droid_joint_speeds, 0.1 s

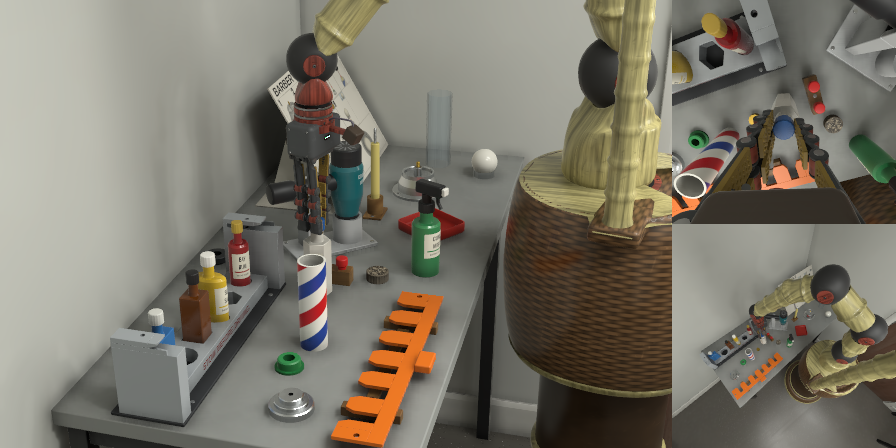R joints -34 6 41 93 0 39 39, 460 288 156, 0 0 -100, -10 -100 0, 26. Torso joints 255. Camera -294 1675 874, 42 -81 -42, -89 -45 -2

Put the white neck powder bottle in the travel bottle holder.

[-0.02, 0.03, -0.26, -0.22, 0.02, 0.50, -0.16, 0.99, 0.000]
